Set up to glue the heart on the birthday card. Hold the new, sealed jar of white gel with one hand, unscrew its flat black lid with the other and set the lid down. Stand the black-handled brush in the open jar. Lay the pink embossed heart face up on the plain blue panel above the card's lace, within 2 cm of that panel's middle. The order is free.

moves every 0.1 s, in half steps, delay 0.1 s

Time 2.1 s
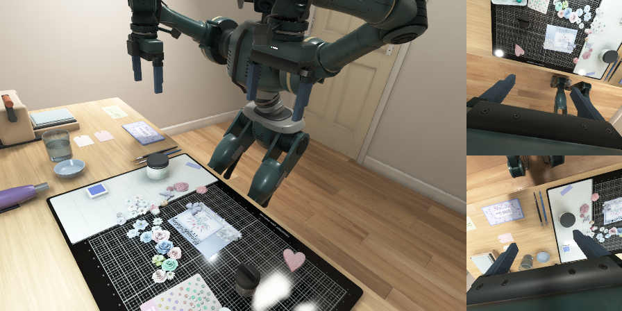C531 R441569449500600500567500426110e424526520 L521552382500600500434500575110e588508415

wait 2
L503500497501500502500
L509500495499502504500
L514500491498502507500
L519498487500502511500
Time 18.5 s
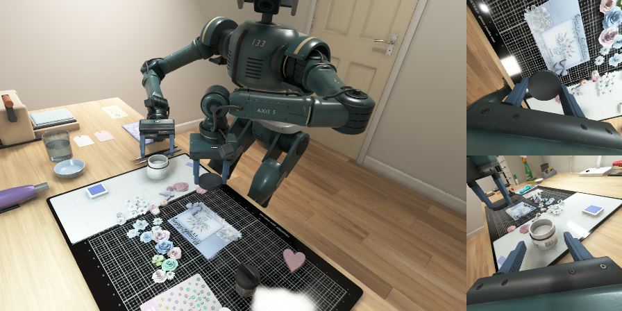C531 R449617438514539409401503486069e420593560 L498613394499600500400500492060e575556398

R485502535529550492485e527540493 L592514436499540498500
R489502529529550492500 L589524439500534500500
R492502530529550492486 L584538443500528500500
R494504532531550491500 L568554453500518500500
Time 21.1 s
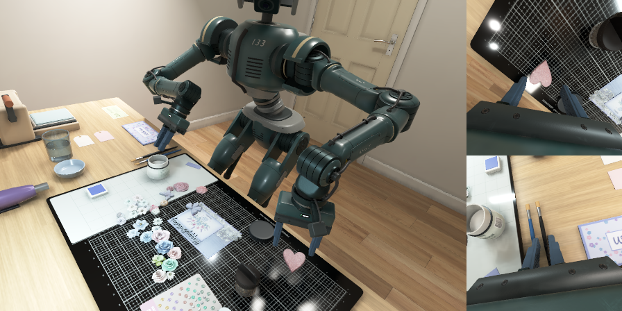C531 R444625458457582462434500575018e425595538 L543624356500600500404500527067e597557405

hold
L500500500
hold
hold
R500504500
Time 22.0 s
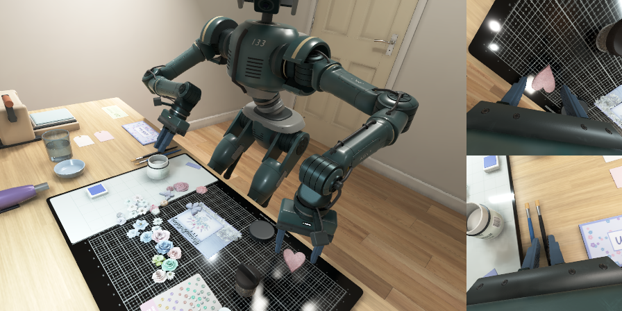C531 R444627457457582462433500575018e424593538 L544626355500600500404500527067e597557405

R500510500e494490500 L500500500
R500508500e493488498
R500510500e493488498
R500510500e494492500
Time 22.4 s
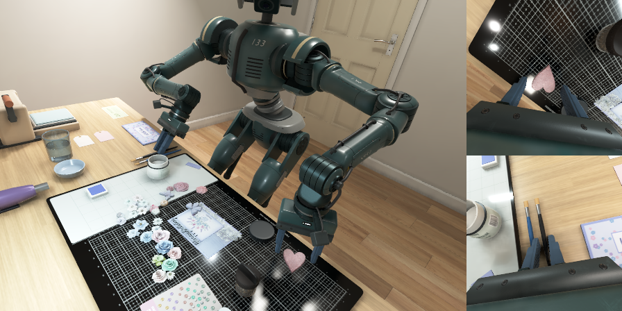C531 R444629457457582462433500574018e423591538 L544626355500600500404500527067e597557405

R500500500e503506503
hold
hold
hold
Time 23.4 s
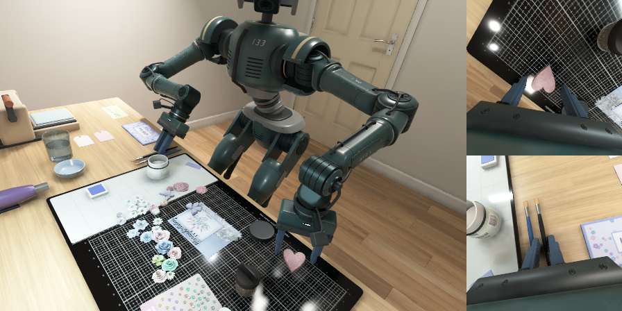C531 R444629457457582462433500574018e422590537 L544627356500600500404500527067e598557405

L502508506
L502510506
L501510504
L501510502
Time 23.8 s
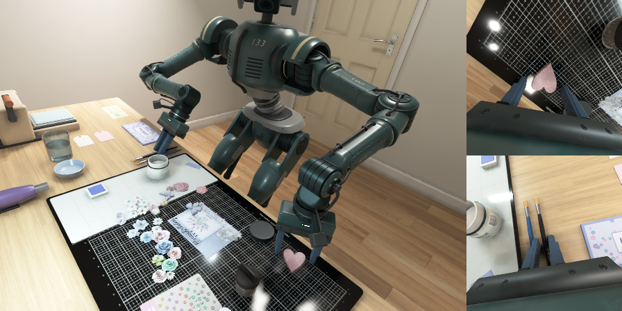C531 R444629457457582462433500574018e422590537 L544629357500600500404500527067e598557406

L500510500
L500510500
L500500500
hold
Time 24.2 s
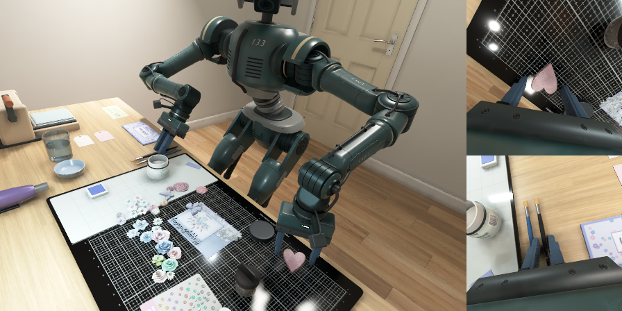C531 R444629457457582462433500574018e422590537 L544630357500600500404500527067e598557406

hold
hold
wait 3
R500498500500500500497e494488496 L499500498500500500497
R500498500500500500496e494486496 L499500498500500500496
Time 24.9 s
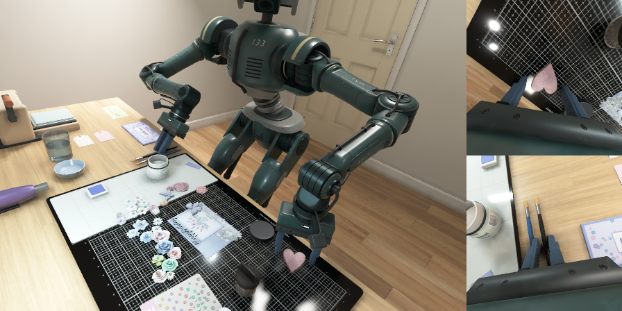C531 R444629457457582462433500574016e422589537 L544630357500600500404500527064e598557406

L500500500500500500497
R500502500500500500497
L500500500500500500497
R500500500500500500497
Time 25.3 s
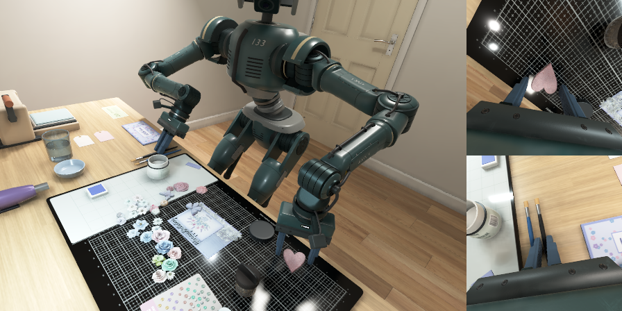C531 R444629457457582462433500574011e422589537 L544630357500600500404500527058e598557406

L500500500500500500497
hold
L500500500500500500497
hold
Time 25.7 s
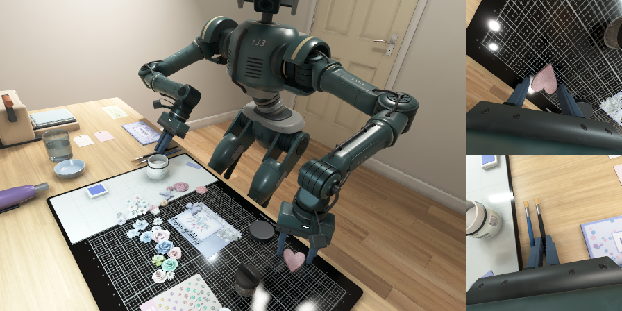C531 R444629457457582462433500574008e422589537 L544630357500600500404500527052e598557406

L500500500500500500497
hold
L500500500500500500497
hold
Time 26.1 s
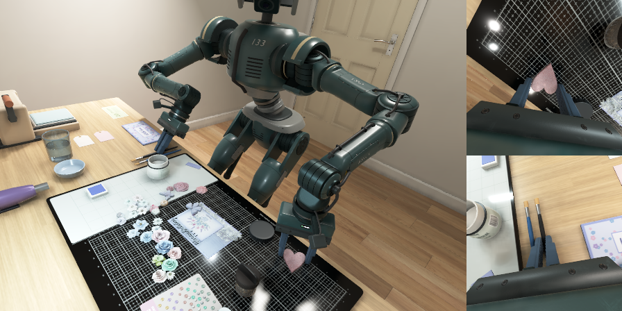C531 R444629457457582462433500574008e422589537 L544630357500600500404500527049e598557406

hold
R500492500 L500492500
R500484500 L500484500
R500472500e488476491 L500472500
R500466500e485462486 L500468500
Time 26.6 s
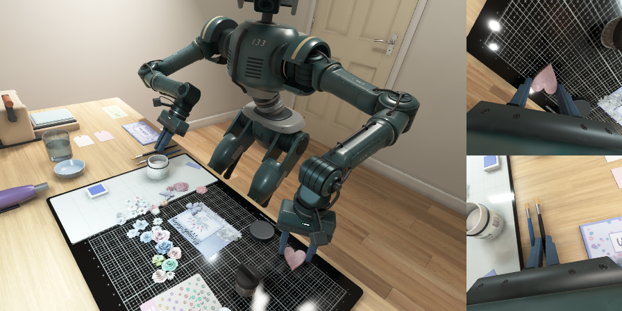C531 R444626457458582462433500574008e420586536 L544626357500600500404500527049e599557406

R498476501e490472491 L502478499
Re497488497 L500490500
R500500500
hold
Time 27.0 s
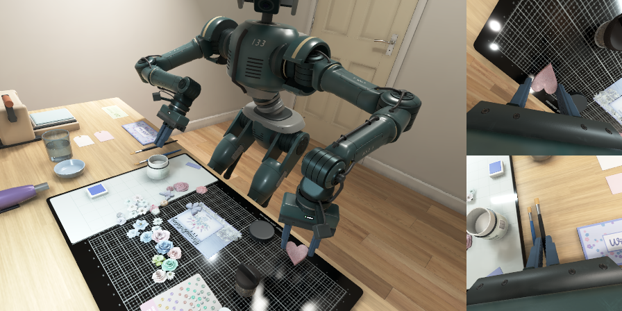C531 R444623457457582462433500574008e419583535 L545623357500600500404500527049e599556406

R502498499502500499500 L498498501
R509484495506500494500 L490484501500504500500
R518464490511500488500 L477466502500508500500
R526440483518500479500 L453452504500514500500
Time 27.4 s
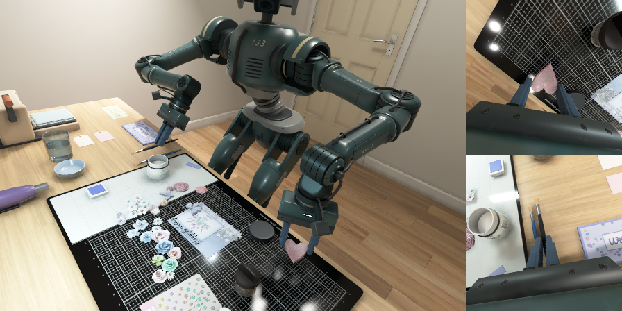C531 R446619456461585465433500574008e419581532 L542620357500600500405500530049e598556406

R532426476525500474500e509448440 L432450505500522500500
R537420472529500469500e507418434 L415464506500528500500
R538426470529500469500e509406440 L409482506500530500500
R536436468529500469500e518412443 L403492508500530500500
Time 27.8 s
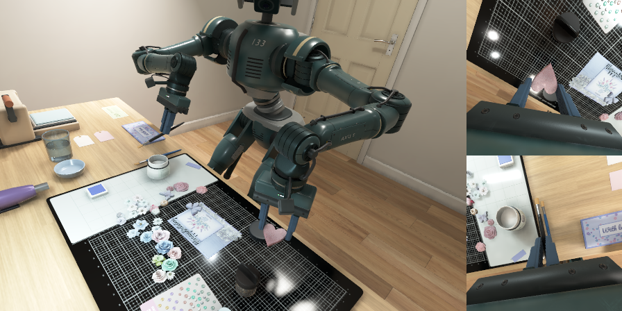C531 R453603451481597483433500574008e421566519 L525612358500600500412500547049e587556401

R533448467529500469500e525420449 L403500508500530500500
R532460465529500467500e532432451 L407516507500530500500
R530472464527500469500e541458448 L413530507500528500500
R526482465526500472500 L432546507500522500500
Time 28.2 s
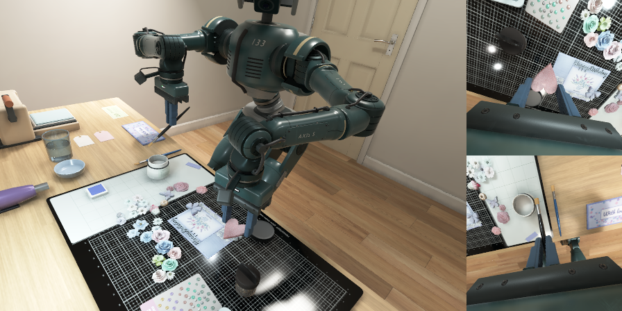C531 R459594443504600504433499574008e428552508 L506615360500600501424500565049e570558398

R521490469523500475500 L453556504498516501500
R515498476517500481500 L473550501498510501500
R509506484511500488500e524488479 L485536501e491510503
R504506492 L494518502500502500500
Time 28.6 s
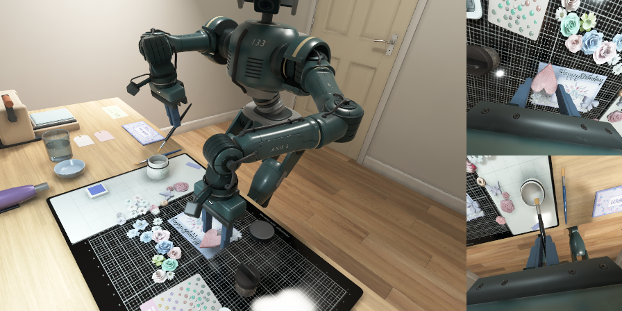C531 R463593438518597518432499574008e436551500 L498625361500600500430500572049e563562398

L500506500
hold
R500500500
R500502500 L500500500
R499512496 L500502500
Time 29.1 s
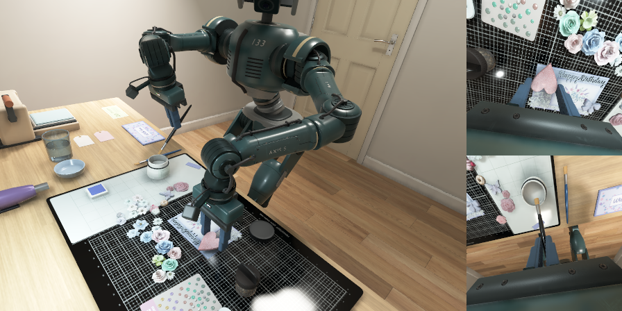C531 R463594437519597518432500574008e437550500 L498626361500600500430500572049e563562398

R496524495 L500504500
R493534492 L500506500
R492540490 L502508499
R490540489 L502508499
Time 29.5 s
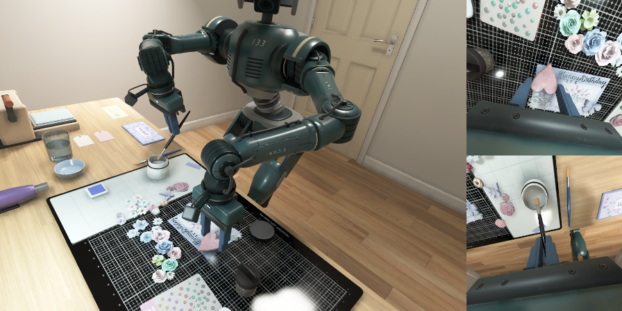C531 R462600436519597518433500574008e438553499 L498627361500600500430500572049e563562398

R490538489 L502508499
R488532489 L500508500
R488526489 L500506500
R491518493 L500504500
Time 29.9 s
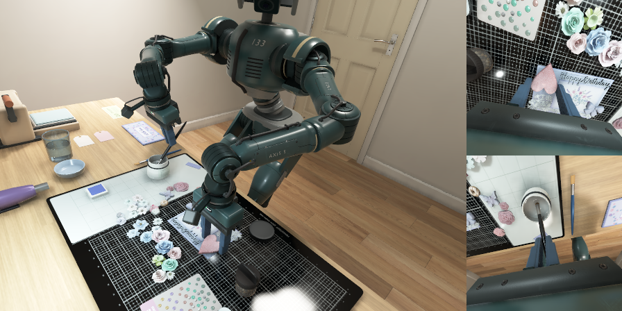C531 R459607433519597518432499574008e440556498 L499629361500600500430500572049e563563398

R496508495
R497502499
hold
R500500500
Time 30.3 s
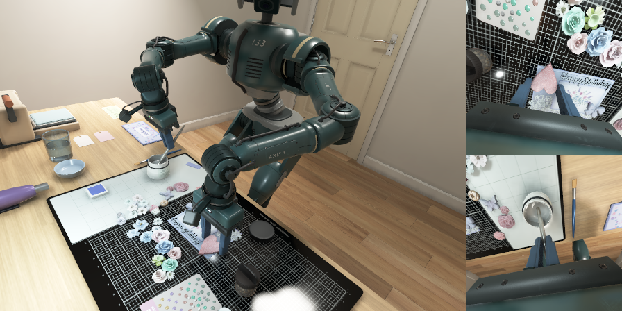C531 R458609433519597518432500574008e440557497 L499629361500600500430500572049e563563398

hold
hold
R500500500500500500522 L500500500500500500512
hold
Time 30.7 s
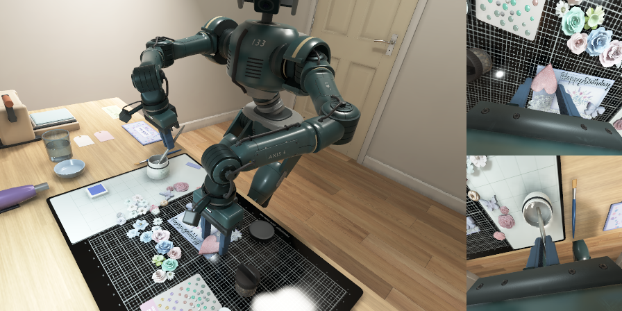C531 R459609433519597518433500574009e440557497 L499629361500600500430500572052e563563398

hold
hold
hold
hold
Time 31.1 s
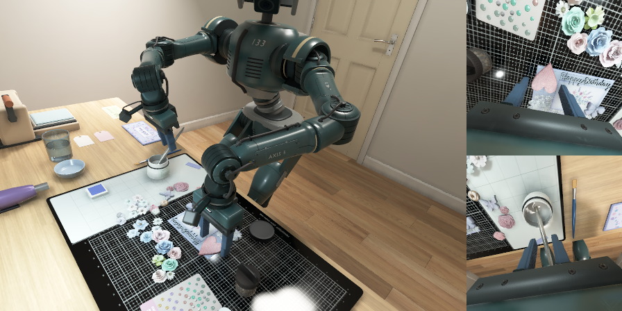C531 R459609433519597518432500574030e440557497 L499629361500600500430500572061e563563398

R500496500 L500496500
R501486502 L501488502
R501468504 L501472504
R500442506 L504450505
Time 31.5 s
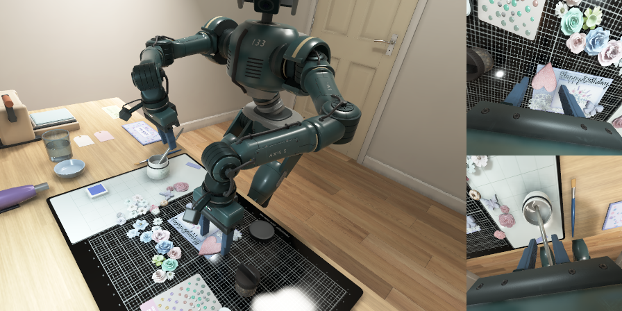C531 R459605433519597518432500574030e440555497 L499626361500600500430500572061e563562398

R502422512 L505432509
R504414518e487450511 L507426514
R504418524e483444519 L512430521
R505426526e485444518 L515438524
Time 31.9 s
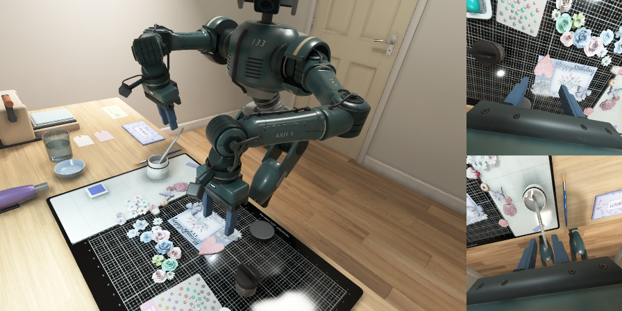C531 R459588437519597517432500574030e437545500 L501611364500600500430500572061e567557397

R504434524e490446518 L512446523
R503446520e493454515 L511456519
R503462514e496468512 L507470514
R502482506e499486504 L503486508
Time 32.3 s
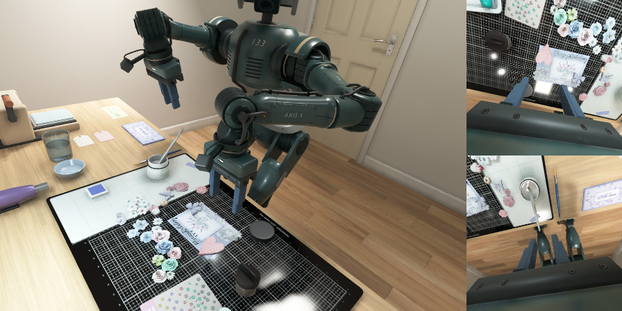C531 R460577441519597518433500574030e435536503 L503602368500600500430500572061e571554397

R501496502e501496502
hold
hold
hold
